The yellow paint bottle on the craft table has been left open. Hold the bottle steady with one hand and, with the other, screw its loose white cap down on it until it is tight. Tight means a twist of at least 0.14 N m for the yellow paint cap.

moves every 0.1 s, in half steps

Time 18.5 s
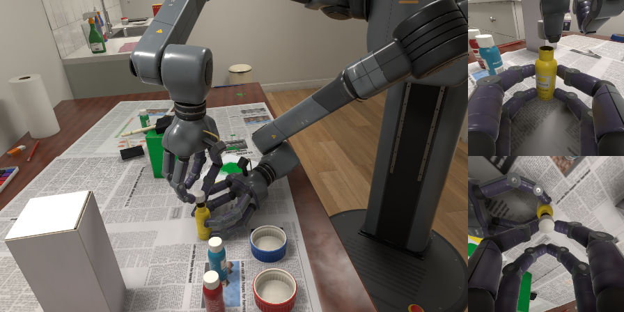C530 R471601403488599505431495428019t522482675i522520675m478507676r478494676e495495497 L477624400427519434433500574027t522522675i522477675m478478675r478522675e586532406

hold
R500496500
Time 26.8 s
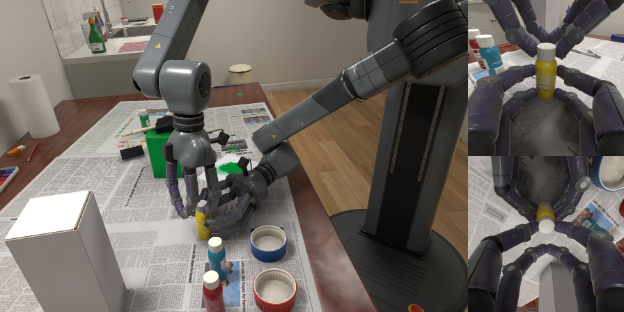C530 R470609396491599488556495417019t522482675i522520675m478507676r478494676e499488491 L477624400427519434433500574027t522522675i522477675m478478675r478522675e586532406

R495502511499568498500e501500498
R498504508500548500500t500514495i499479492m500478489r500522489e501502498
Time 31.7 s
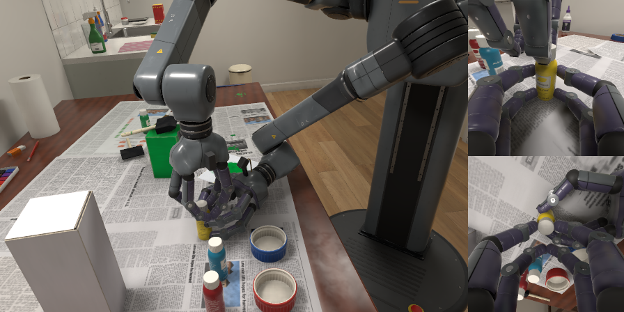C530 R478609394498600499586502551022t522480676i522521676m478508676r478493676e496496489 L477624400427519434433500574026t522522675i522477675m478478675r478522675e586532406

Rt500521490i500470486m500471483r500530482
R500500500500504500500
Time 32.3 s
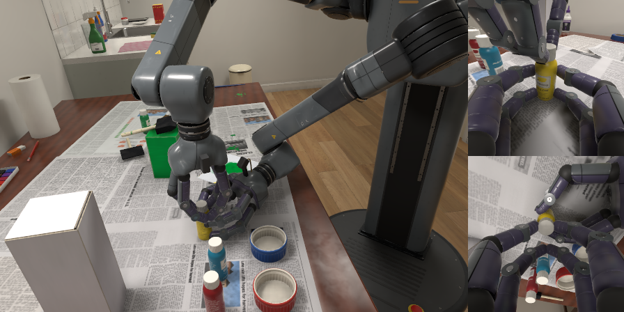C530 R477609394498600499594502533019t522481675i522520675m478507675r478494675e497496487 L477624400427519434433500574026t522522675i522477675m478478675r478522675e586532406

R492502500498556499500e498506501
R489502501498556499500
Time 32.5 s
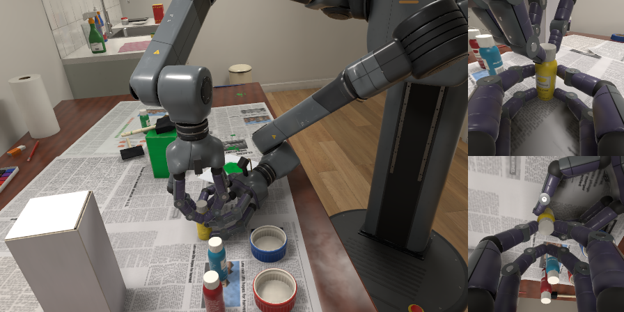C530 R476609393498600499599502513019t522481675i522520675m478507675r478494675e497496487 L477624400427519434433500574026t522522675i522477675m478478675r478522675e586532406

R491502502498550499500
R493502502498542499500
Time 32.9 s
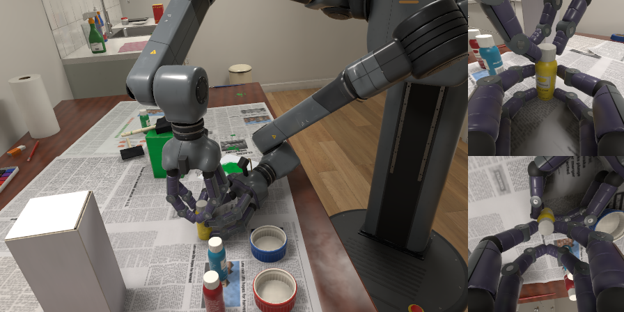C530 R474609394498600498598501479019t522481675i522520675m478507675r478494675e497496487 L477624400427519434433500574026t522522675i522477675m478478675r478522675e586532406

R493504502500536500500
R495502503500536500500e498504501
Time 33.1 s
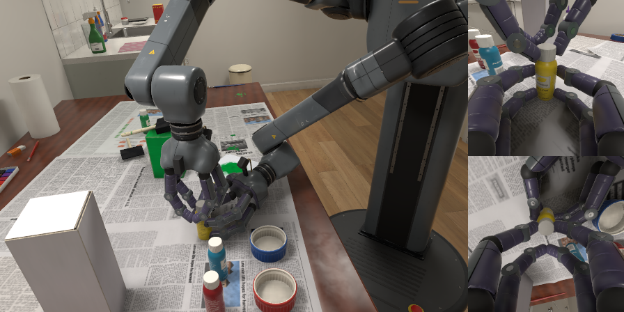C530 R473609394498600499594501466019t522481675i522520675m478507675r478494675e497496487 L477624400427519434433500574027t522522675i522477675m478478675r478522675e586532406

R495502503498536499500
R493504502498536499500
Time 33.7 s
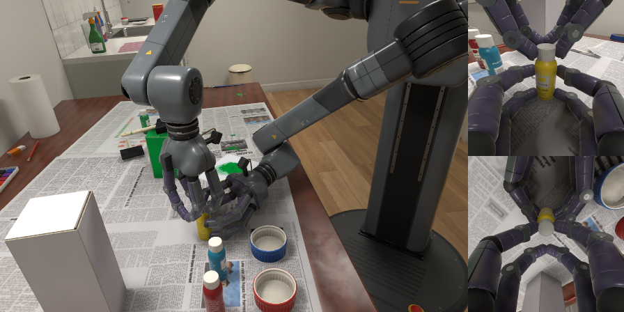C530 R472610395498600499573501431019t521482675i522520675m478507675r478494675e497496487 L477624400427519435433500575027t522522675i522477675m478478675r478521675e586532405

R493504502498536499500
R495502503498534499500e499498504 Lr500475490
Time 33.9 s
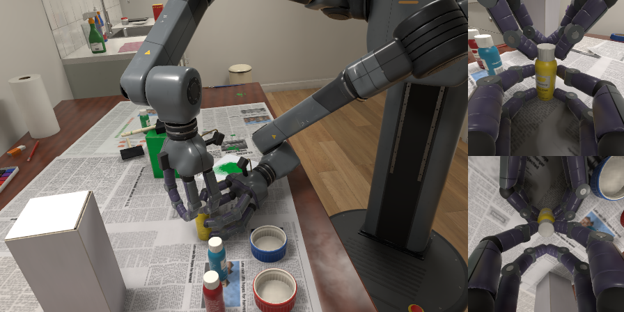C530 R471610395499600499563500422019t521482675i522520675m478507675r478494675e497496487 L476624400427520435434500575027t522522675i522477676m478478675r478521675e586532405

R495502503499530502500
R495504503499524502500
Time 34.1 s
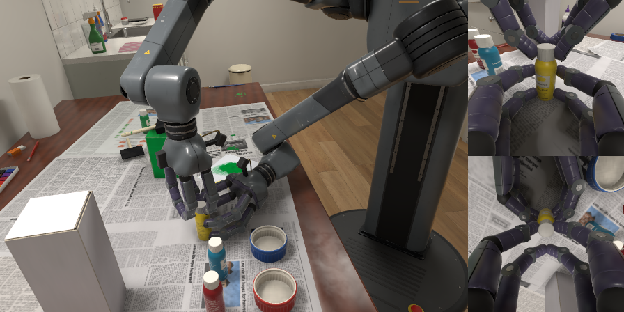C530 R471610396499600499554500416019t521482675i522520675m478507675r478494675e497495487 L476624400427520435434500575027t522522675i522477676m478478675r478521675e586532405

hold
hold
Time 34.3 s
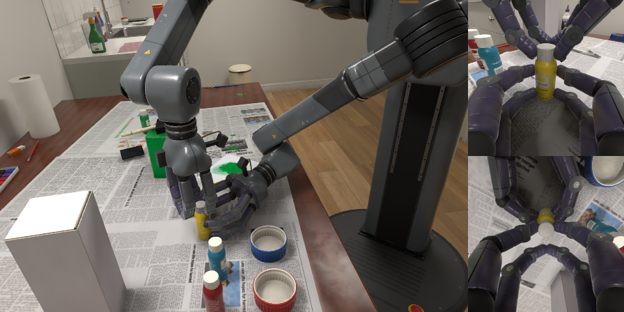C530 R471610396499600499550500413019t521482675i522520675m478507675r478494675e497495487 L476624400427520435434500575027t522522675i522477676m478477675r478521675e586532405

R500500500500500500500
hold
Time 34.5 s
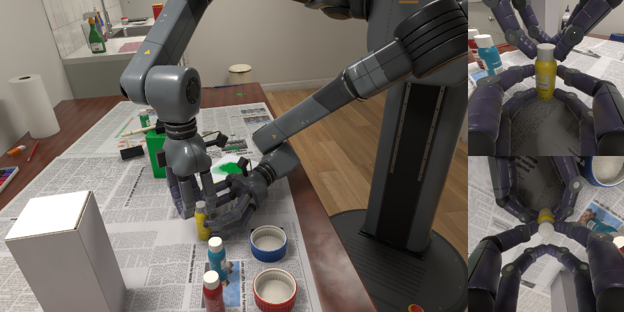C530 R471610396499600499550500413019t521482675i522520675m478507675r478494675e497495488 L476624400427520435434500575027t522522675i522476676m478477675r478521675e586532405

Ri499471487
Rt501520491i499471487
Ri498471487
R500500500500500500500i498471487
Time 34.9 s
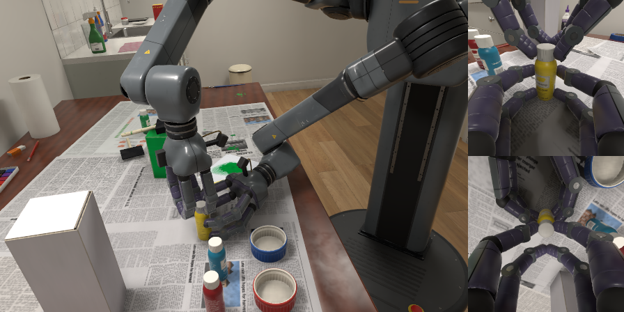C530 R471610396499600499550500414019t521482675i522520675m478507675r478494675e497495488 L476624400427519435434500575027t522522675i522476676m478478675r478521675e586532405

Rr500529483
Rm500472484r500528483
Rm500473484r500527483
Rt501513495i500480492m500483490r500517490 Lt500487495i500521491m500519493r500484494
Rt500503499i500495499m500498498r500502498 Lt500497499i500505499m500505499r500496499
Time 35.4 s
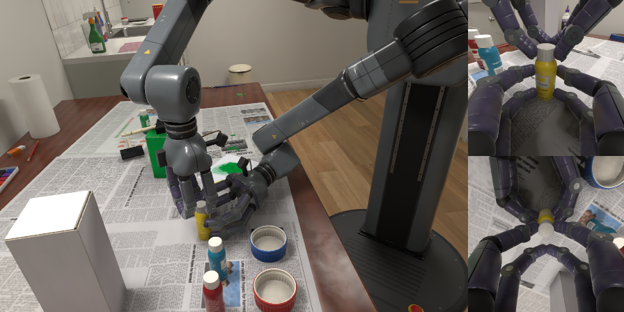C530 R471610396499600499551500414019t521481675i522520675m478507674r478493675e497495488 L476624400427519435434500575027t522523675i522476676m478477675r478521675e586532405

Rt500499500i500501500m500505500r500495500 Lt500501500i500499500m500499500r500501500
Rt500498500i500502500m500506501r500494501 Lt500502500i500498500m500498500r500502500
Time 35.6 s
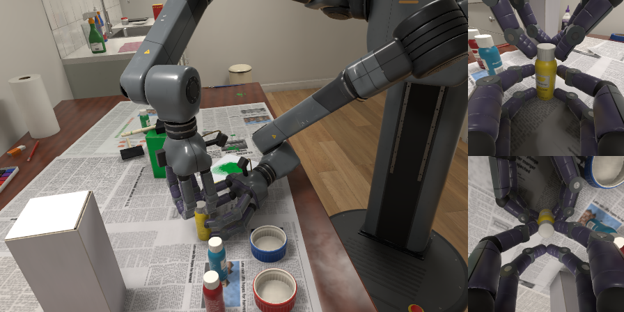C530 R471609396499600499551500414022t521480675i522521675m478510674r478491675e497495488 L477624400427519435433500575031t522524675i522474676m478476676r478523675e586532405

Rt500497500i500503500m500507501r500494501 Lt500503500i500497500m500497500r500503500
Rt500495500i500505500m500508501r500492501 Lt500505500i500495500m500494500r500507500
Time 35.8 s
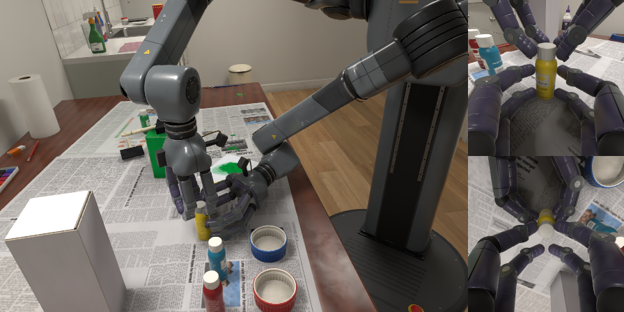C530 R471610396499600499550500414026t521478675i522523675m478514675r478487675e497495488 L477624400427519434433500574035t522526675i522473676m478474676r478524675e586532406

Rt501490500i500511500m500517500r500482500 Lt500507501i500494500m500493500r500508501
Rt501494500i500509500m500515500r500484500 Lt500505501
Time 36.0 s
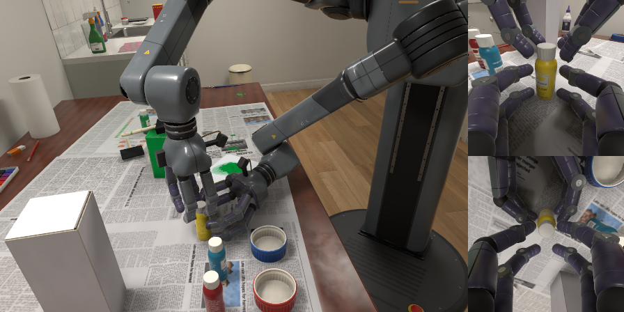C530 R471610396499600500550500414038t521472676i522529675m478523675r478477676e497495488 L477624400427519434433500574043t522531676i522469676m478469676r478530676e586532406

Rt501498500i500504500 Lr500504500
Ri500498501m500504501 Lr500502500
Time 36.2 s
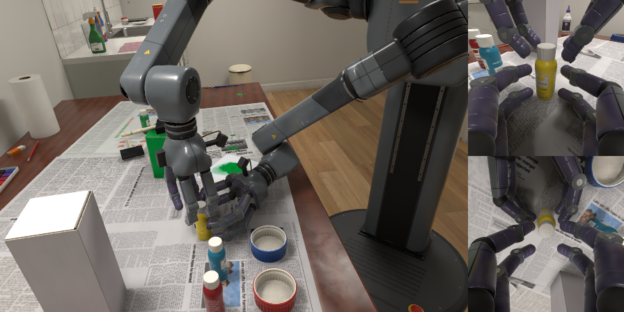C530 R471610396499600499550500414042t522471676i522532675m478529675r478471676e497495488 L477624400427519434433500574045t522532676i522468676m478468676r478531676e586532406

R500496500t500493501i500504501m500508501r500492501 Lt500505500i500495500m500495500r500506500
R498486499499502502500t500484500i500513500m500516500r500484500 Lt500514500i500487500m500486500r500514500
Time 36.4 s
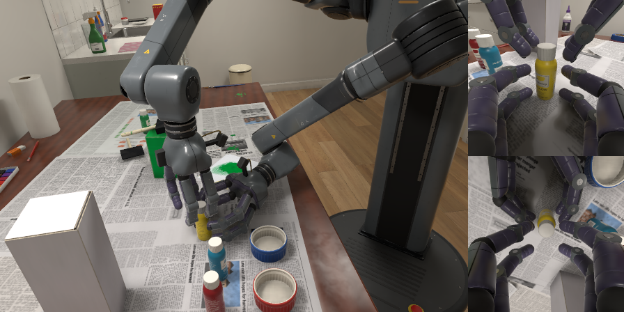C530 R471609396499600499550500413047t522467676i522533676m478534676r478466676e497495488 L477624400427519434433500574051t522535676i522465676m478465676r478535676e586532406

R496474499i500513500m500514500r500486500 L503498503t500514500i500486500m500486500r500514500
R497458503498502499500i500509500 L510496509
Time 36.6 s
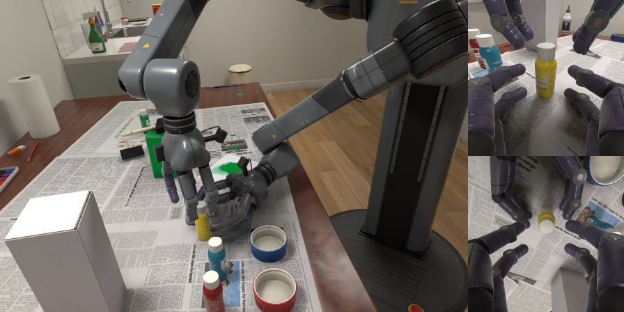C530 R470606396498600499549500413067t522456676i522542676m478544676r478456676e498493488 L477624400427519434433500574071t522546676i522455676m478455676r478545676e586532406

R496446515494502498500m500502500r500498500 L519492515
R494440531483500495500e488480584 L529488524
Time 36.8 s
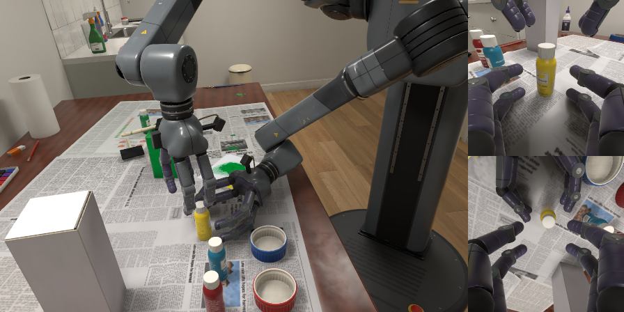C530 R470599398499600495549497413069t522455676i522544676m478545676r478455676e497490492 L479623402427519434433500574075t522547676i522453676m478453676r478547676e586531405

R490442545473500493500e481496617 L537482533e504484486
R488452551472500490500 L543474539e504480486
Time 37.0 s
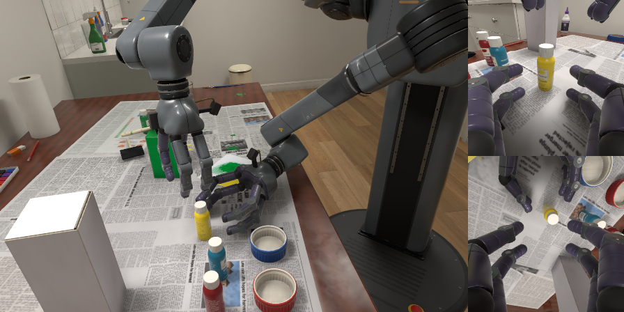C530 R469593403502599484549485414070t522455676i522544676m478545676r478456676e495489505 L484621406427519434433500574075t522547676i522453676m478453676r478547676e586529404

R491464547475498491500 L545466541e504470486
R493474540481498493500 L545462539
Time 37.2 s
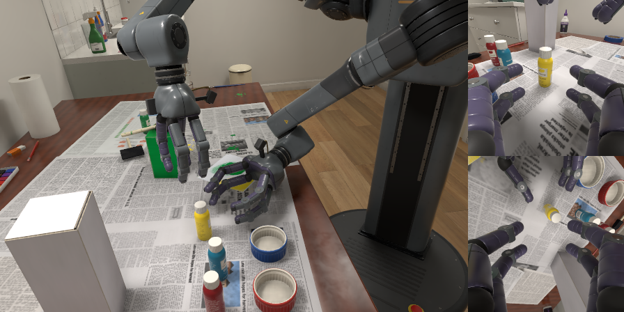C530 R468590408505597476549476416070t522455676i522544676m478545676r478456676e494491518 L489617411427520435433500575075t522547676i522453676m478453676r478547676e587526402

R496480530487500494500 L544460537
R498488516492500498500 L539460533
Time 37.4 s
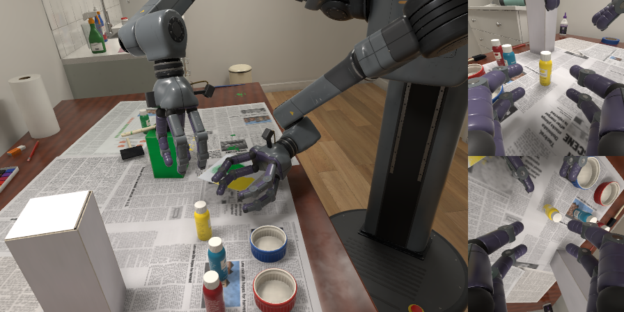C530 R467588410506596471548472417070t522455676i522544676m478545676r478456676e494493525 L494613415427520435433500575075t522547676i522453676m478453676r478547676e587522402

R498498506498500499500 L533464530
L527470522
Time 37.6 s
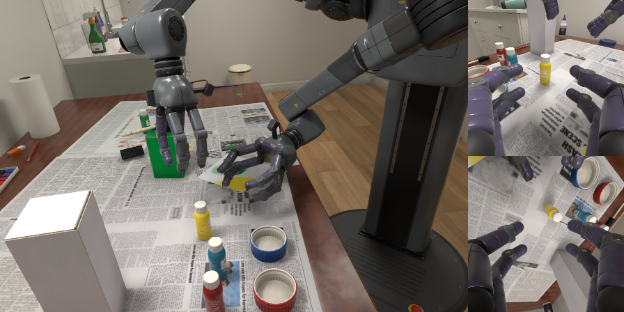C530 R467588411506595471548471417070t522455676i522544676m478545676r478456676e494494527 L497609418427520435433500575075t522547676i522453676m478453676r478547676e587519401

L521478516
R501500498 L510488509
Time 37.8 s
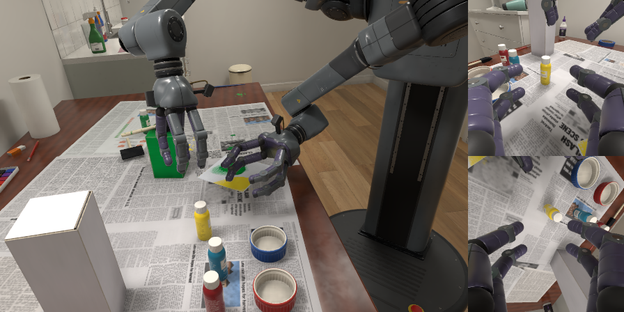C530 R467588411506596471548472417070t522455676i522544676m478545676r478456676e494494527 L499607420427520434433500574075t522547676i522453676m478453676r478547676e587517401

hold
hold
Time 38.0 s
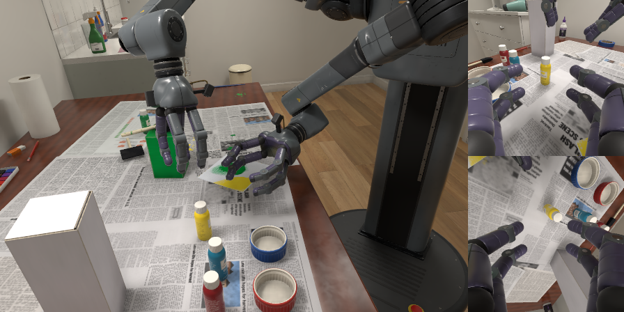C530 R467588411506596471548472417070t522455676i522544676m478545676r478456676e494494526 L499607420427519434433500574075t522547676i522453676m478453676r478547676e587517401

hold
hold
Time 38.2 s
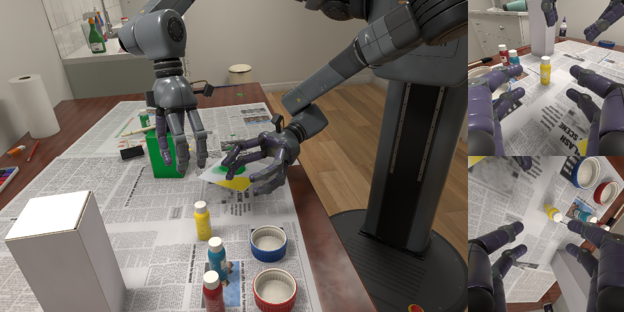C530 R467588411506596471548472417070t522455676i522544676m478545676r478456676e494494526 L499607420427519434433500574075t522547676i522453676m478453676r478547676e587517401

hold
hold
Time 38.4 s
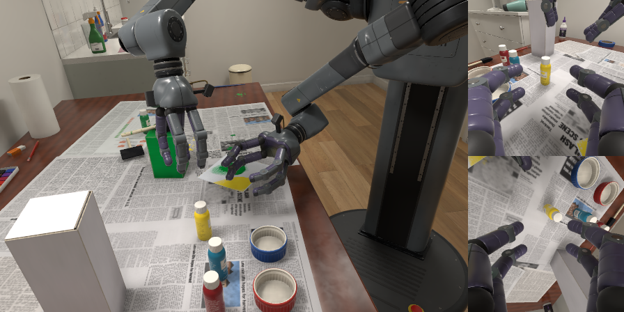C530 R467588411506596471548472417070t522455676i522544676m478545676r478456676e494494526 L499607420427519434433500574075t522547676i522453676m478453676r478547676e587517401

hold
hold
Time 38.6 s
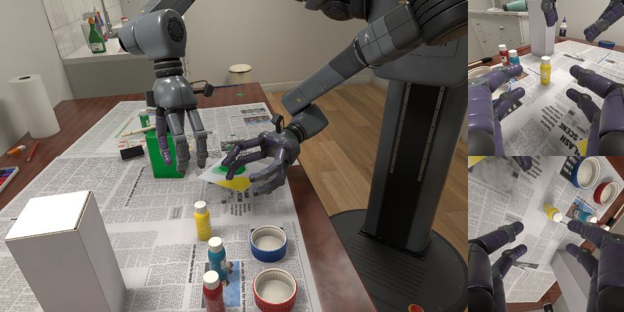C530 R467588411506596471548472417070t522455676i522544676m478545676r478456676e494493526 L499607420427519434433500574075t522547676i522453676m478453676r478547676e587517401

done
